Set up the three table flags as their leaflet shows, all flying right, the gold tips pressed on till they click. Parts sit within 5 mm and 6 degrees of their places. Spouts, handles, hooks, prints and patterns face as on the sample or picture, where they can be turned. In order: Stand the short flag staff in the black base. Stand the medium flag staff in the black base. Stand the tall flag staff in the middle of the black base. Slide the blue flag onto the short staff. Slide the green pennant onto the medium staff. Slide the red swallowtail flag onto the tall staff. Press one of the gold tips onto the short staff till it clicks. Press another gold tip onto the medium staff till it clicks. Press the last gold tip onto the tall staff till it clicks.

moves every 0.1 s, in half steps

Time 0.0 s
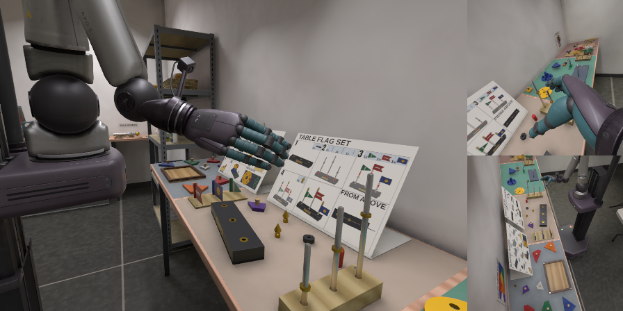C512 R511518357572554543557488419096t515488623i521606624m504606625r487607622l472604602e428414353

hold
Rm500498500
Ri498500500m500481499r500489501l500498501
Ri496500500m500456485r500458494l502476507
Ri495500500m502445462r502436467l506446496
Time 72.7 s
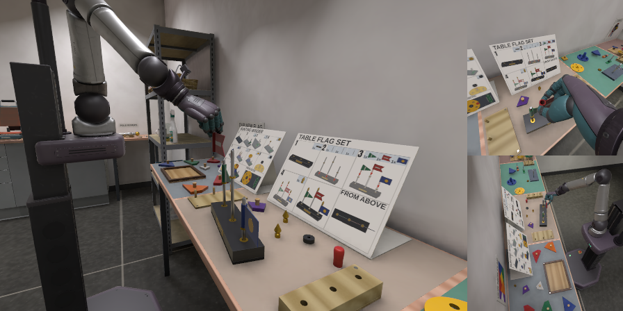C512 R486517423522586546590500457003t515534624i516560625m507545563r490542556l478542551e388419442

R562436412500510500500e533514490
R556456423500510500500e533518481
R543480440500508500500e530520476
R525508463
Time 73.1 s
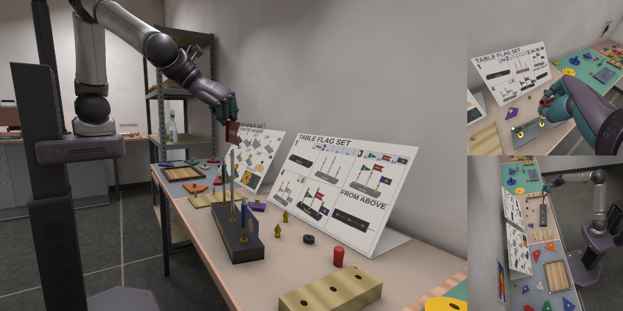C512 R496509409524586545588500452003t515535624i516560625m507545563r490542556l478542551e394422439

R512522482
R503520495
hold
hold
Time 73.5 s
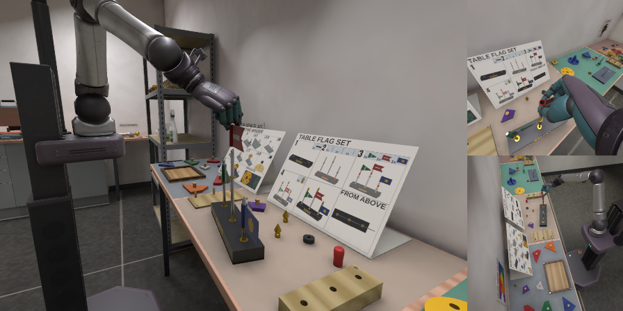C512 R498512407525586545587500451003t515535624i516560625m507545563r490542556l478542551e396424436

hold
R498504501499506498500
R498510501497510497500
R497516503
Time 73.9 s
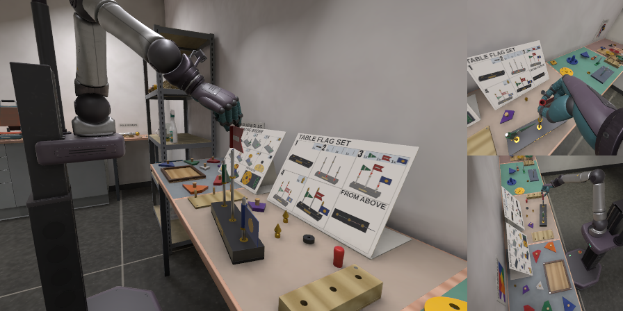C512 R498513407527586544586499449003t515535624i516560625m507545563r490542556l478542551e396424437

R499518504
hold
hold
R498500501
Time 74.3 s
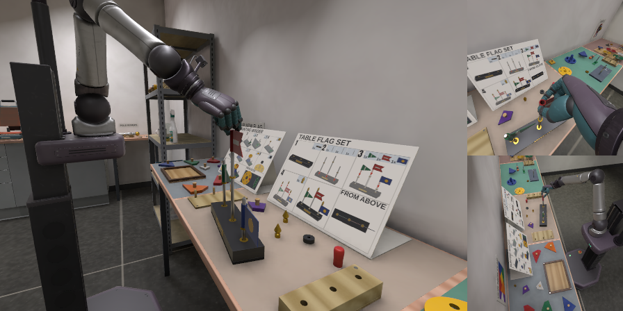C512 R498515407528586543585498448003t515535624i516560625m507545563r490542556l478542551e396424436

hold
hold
R498516501
R498534500
R498548500e506520468
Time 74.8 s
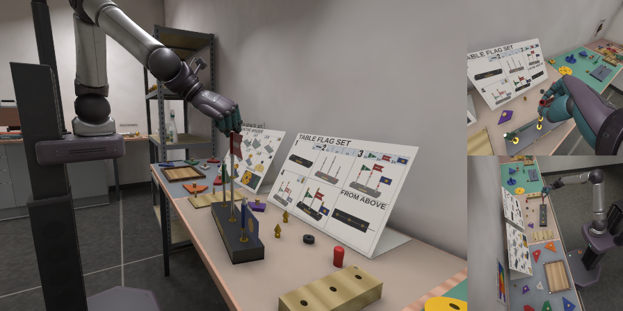C512 R498517407528586543585498448003t515535624i516560625m507545563r490542556l478542551e397425435

R498554500e505522462
R498556501e504526460
R498556501e506526460
R498550501e503526464
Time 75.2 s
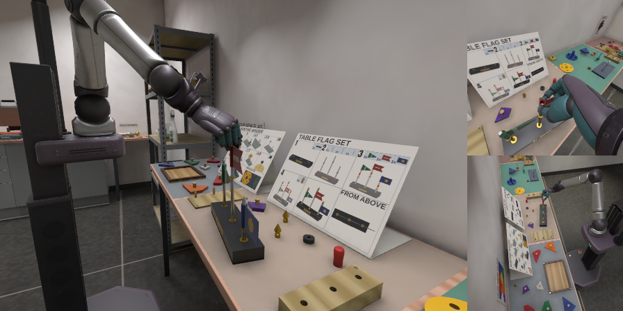C512 R498527407528586543585498448003t515535624i516560625m507545563r490542556l478542551e398429428

R500542502
R498528501
hold
R498504501
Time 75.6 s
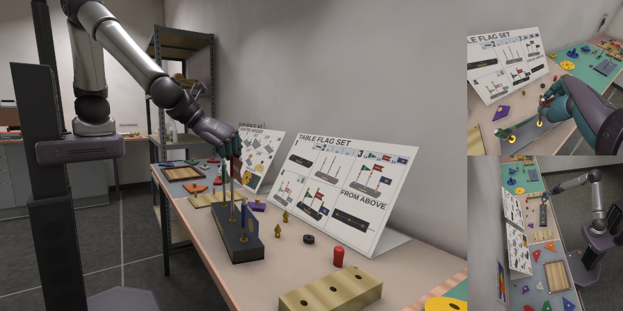C512 R498533407528586543585498448003t515535624i516560625m507545563r490542556l478542551e398433424

hold
hold
R498500501t501506498i500494498
Rt499500500i500499500
Rt500498500i500502500
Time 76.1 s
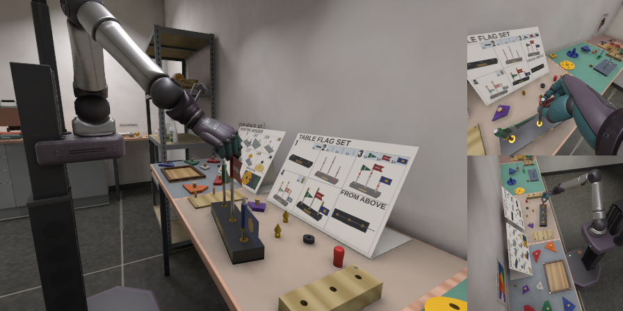C512 R498533407528586543585498448004t515534624i516560625m507545563r490542556l478542551e398433424

Rt500496500i500504500
Rt500489500i500511500m500500502r500499502l500499501
R500496502t500486500i499514500m500498506r500497503l501497503
R500480502t500489500i499510500m500500506r500499506l500499504
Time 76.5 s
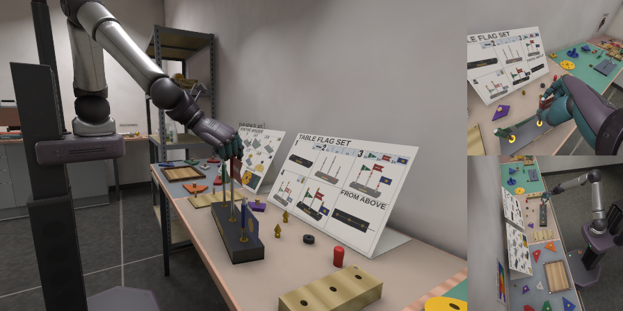C512 R498533407528586543585498448018t515524625i516570626m507545565r490541558l478541552e398433424

R498460501t500495500m500500506l500499503
R498448501m500500506r500500503l501500506
R497450503r500500502
R498466501r500500502
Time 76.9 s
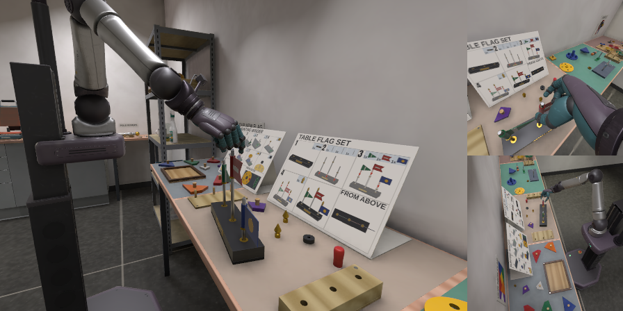C512 R498526407528586543585498448025t515519624i515575626m507544573r490540563l479539558e398429429

Rr500500502
Rr500500502
Rr500500502
hold
hold
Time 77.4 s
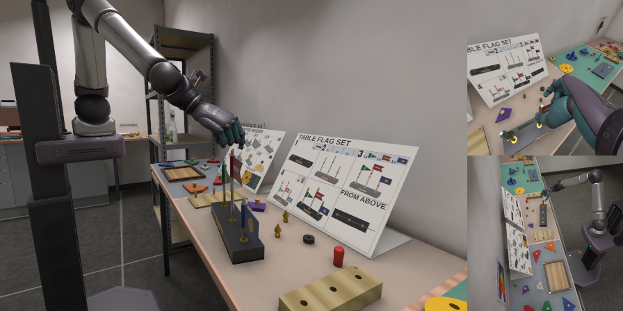C512 R498524407528586543585498448025t515519624i515575626m507544574r490540566l479540559e398428431

R502492500503516497500t500498500i500501500
R506486501505530495500e486490509
R508482502508542494500i500501500e483486510
R508484502508544494500e486488509
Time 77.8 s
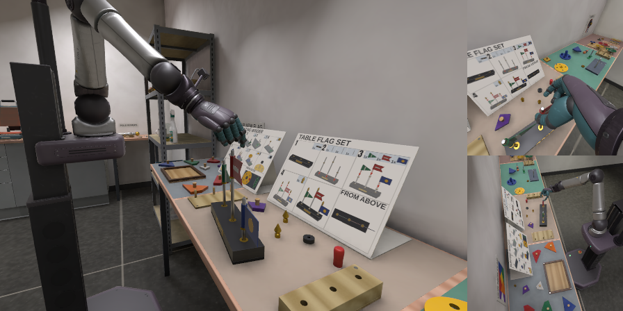C512 R500522407536584540577498436027t515517624i515576626m507544574r490540566l479540559e396427432

R510486500508544492500e487492503
R514490501508544492500
R514494501508544494500e482510473
R516496502508544494500e486516466
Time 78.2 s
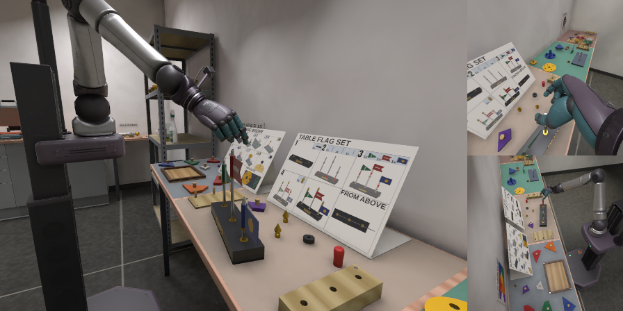C512 R503521406549580533558498418028t515517624i515576626m507544574r490540566l479540559e393426431

R520496501505538497500e506512485
R531498499502534500500e532508506
R556506497497528512500e562516517
R579522496495524521500
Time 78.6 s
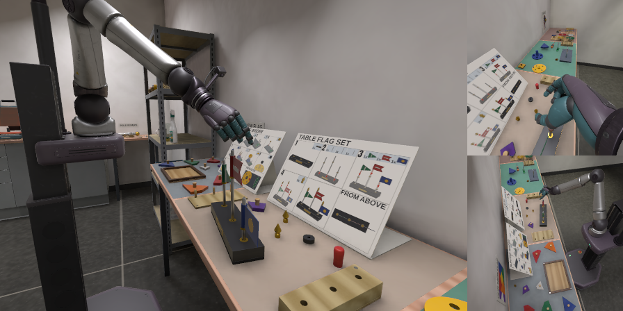C512 R508521405555580523539500408028t515517624i515576626m507544574r490540566l479540559e397428430

R596544496493520529500
R600568493492520533500
R589590491492522535500
R571606488490524535500e623610503
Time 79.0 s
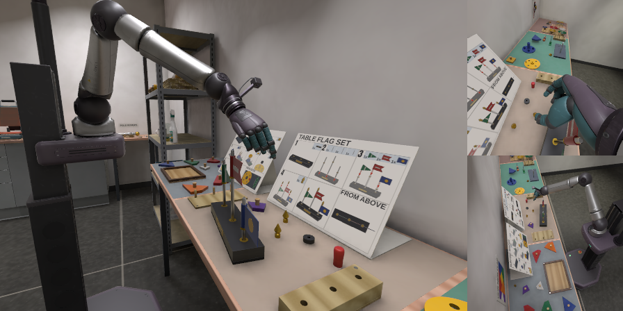C512 R525531403541590514527502404028t515517624i515576626m507544574r490540566l479540559e416442428

R546618487490524535500e609612510
R527624484490522533500e597612515
R512624486491520529500e582608518
R505620489492516523500e570604519
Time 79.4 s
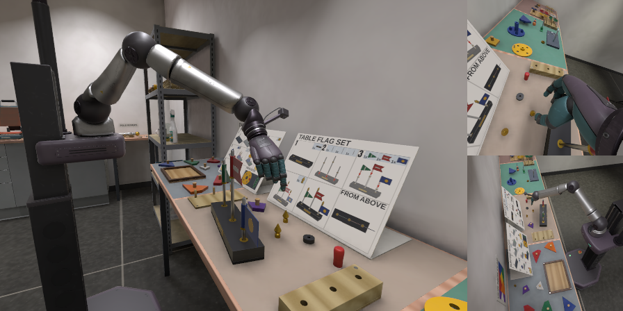C512 R531553400524597505513502401028t515517624i515576626m507544574r490540566l479540559e434461429

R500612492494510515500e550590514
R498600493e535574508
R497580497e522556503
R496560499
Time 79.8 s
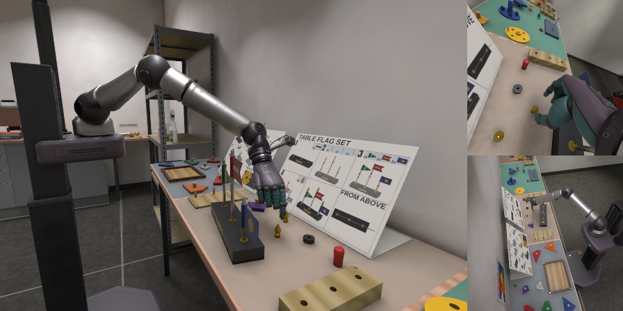C512 R531571399517599502509500400028t515517624i515576626m507544574r490540566l479540559e441474431

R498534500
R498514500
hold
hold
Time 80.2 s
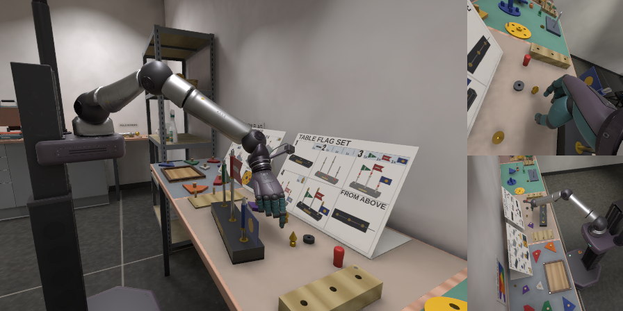C512 R531575399517599502509500400028t515517624i515576626m507544574r490540566l479540559e442477431

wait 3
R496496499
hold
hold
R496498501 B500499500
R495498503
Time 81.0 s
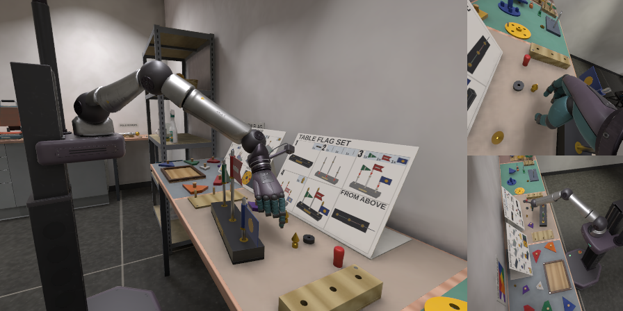C512 R531575399517599502509500400028t515517624i515576626m507544574r490540566l479540559e442477431

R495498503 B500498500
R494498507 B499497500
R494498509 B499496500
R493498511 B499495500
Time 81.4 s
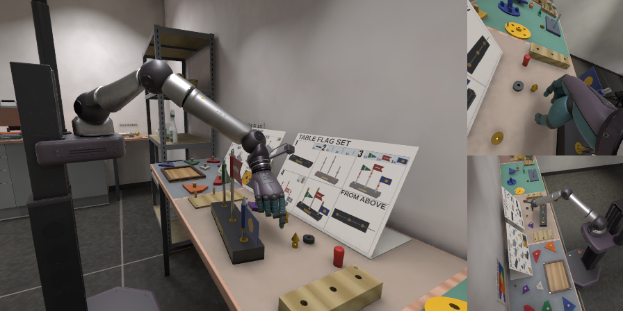C512 R531575398517599502509500400028t515517624i515576626m507544574r490540566l479540559e442476430

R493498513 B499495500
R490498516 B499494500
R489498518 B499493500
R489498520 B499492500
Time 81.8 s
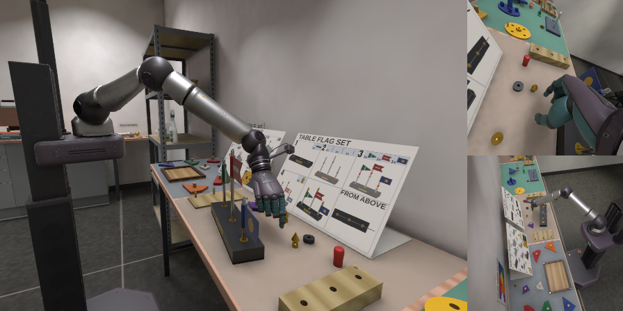C512 R531575398517598501509500400028t515517624i515576626m507544574r490540566l479540559e443475429

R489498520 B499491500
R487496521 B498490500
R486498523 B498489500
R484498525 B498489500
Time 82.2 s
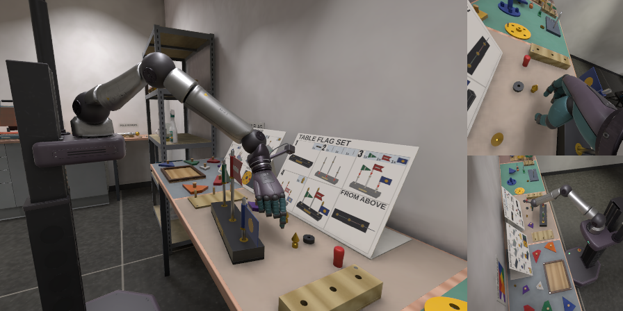C512 R531575398517598502509500400028t515517624i515576626m507544574r490540566l479540559e445472426

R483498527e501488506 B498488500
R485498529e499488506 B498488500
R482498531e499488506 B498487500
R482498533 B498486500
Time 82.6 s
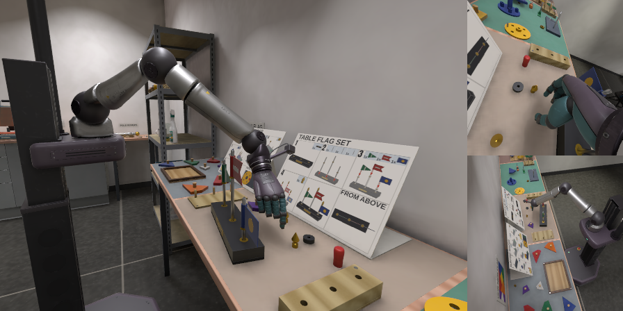C512 R531575398517598501509500400028t515517624i515576626m507544574r490540566l479540559e447470422

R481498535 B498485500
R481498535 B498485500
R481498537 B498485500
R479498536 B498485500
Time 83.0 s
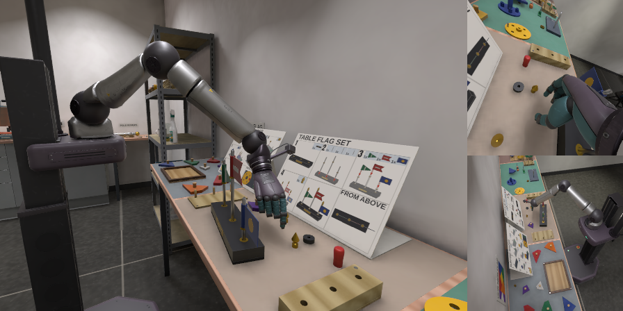C512 R531575398517598502509500400028t515517624i515576626m507544574r490540566l479540559e450467419

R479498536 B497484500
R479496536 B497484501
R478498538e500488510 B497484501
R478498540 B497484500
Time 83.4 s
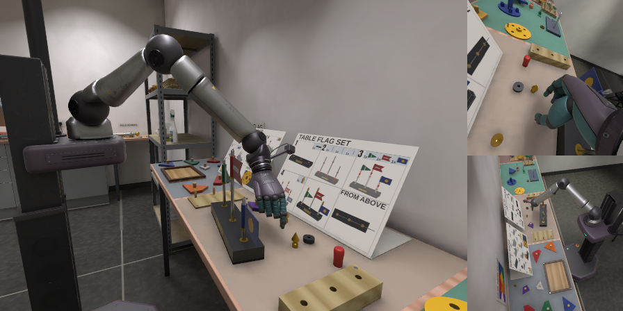C512 R531575398517598501509500400028t515517624i515576626m507544574r490540566l479540559e453464415

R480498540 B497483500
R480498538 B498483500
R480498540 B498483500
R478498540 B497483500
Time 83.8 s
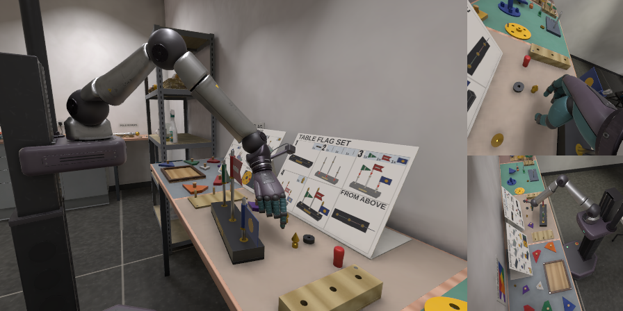C512 R531575398517598502509500400028t515517624i515576626m507544574r490540566l479540559e456462411

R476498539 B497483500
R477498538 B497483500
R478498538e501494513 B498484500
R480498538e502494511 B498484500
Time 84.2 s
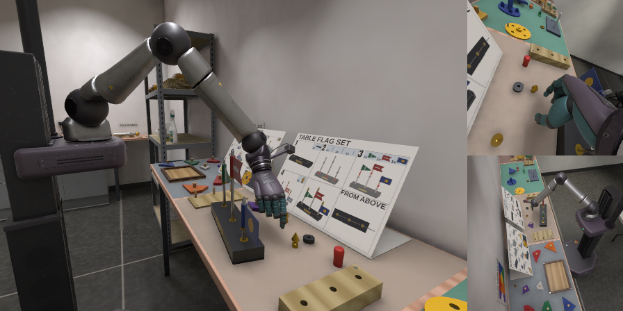C512 R531575398517598502509500400028t515517624i515576626m507544574r490540566l479540559e460460407

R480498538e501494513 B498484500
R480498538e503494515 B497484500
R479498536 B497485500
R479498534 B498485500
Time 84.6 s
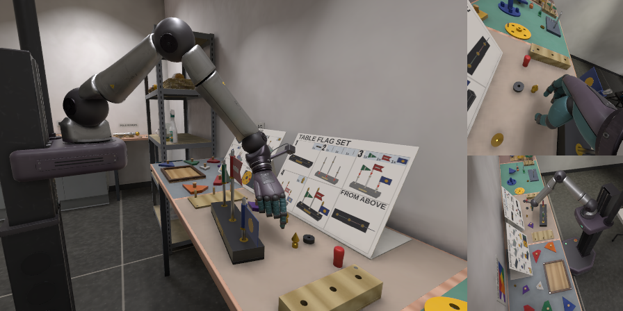C512 R531575398517598502509500400028t515517624i515576626m507544574r490540566l479540559e463458403

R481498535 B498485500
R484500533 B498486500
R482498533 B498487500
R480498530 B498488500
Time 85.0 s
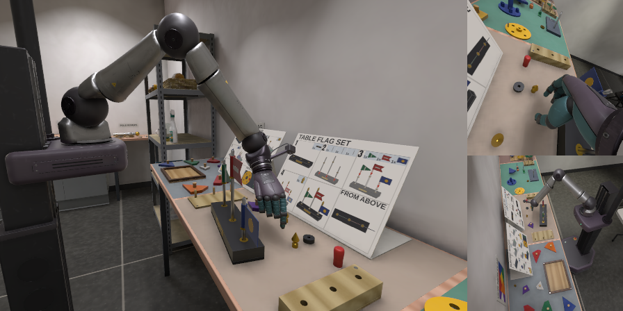C512 R531575398517599501509500400028t515517624i515576626m507544574r490540566l479540559e466457400

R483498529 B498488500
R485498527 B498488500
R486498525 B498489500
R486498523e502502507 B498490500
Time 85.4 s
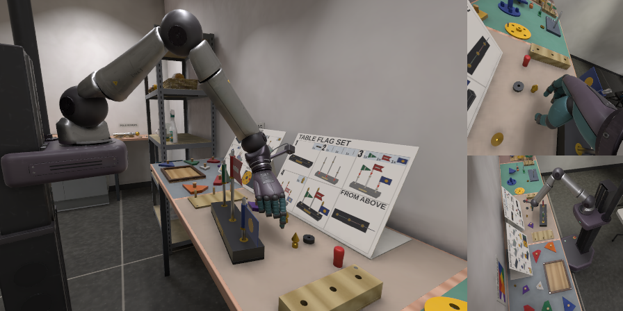C512 R531575398517599502509500400028t515517624i515576626m507544574r490540566l479540559e468456398

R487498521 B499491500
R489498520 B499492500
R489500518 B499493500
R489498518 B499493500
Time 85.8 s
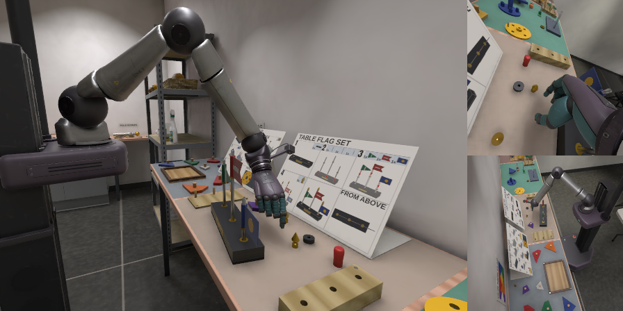C512 R531575398517599502509500400028t515517624i515576626m507544574r490540566l479540559e470456396

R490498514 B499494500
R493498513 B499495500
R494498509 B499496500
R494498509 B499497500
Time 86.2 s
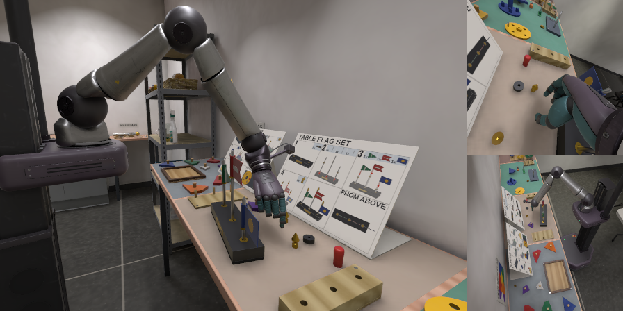C512 R531575398517599502509500400028t515517624i515576626m507544574r490540566l479540559e471456395

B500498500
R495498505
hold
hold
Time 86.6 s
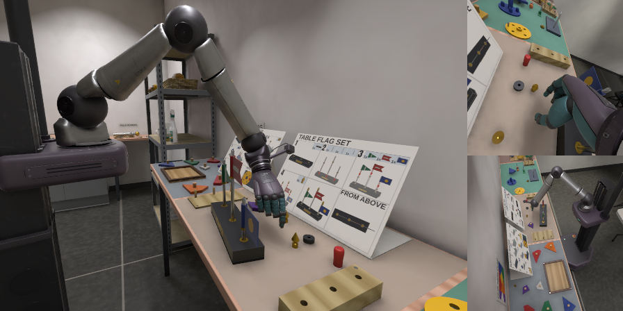C512 R531575399517599502509500400028t515517624i515576626m507544574r490540566l479540559e471456395

hold
hold
R508498485500508500500
R520500470500518500500
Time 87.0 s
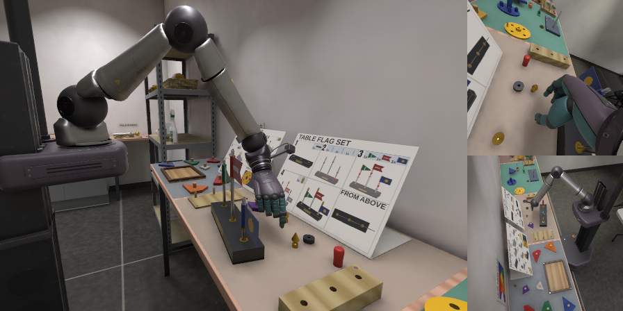C512 R531575398517599501507500400028t515517624i515576626m507544574r490540566l479540559e471456395

R534500453500530500500
R540500446500534500500
R537500449500532500500e514536483
R529498458500526500500
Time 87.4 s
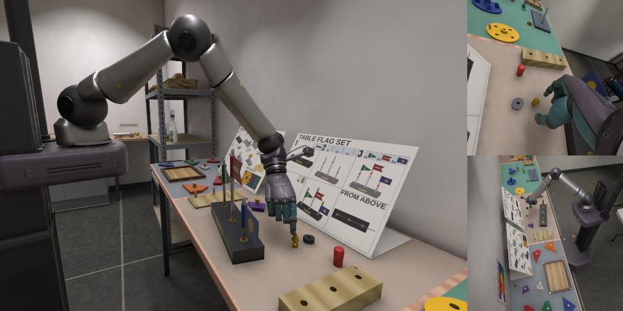C512 R538575389517599498488500401028t515517624i515576626m507544574r490540566l479540559e474461393

R516498475
R505498489500508498500
hold
R498498500
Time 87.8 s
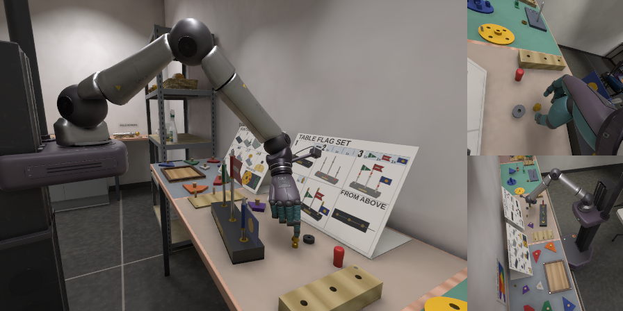C512 R539575387517598497483500401028t515517624i515576626m507544574r490540566l479540559e474463392

hold
hold
R498510500t500506500i500494500
R498524500
R498536500i500494500
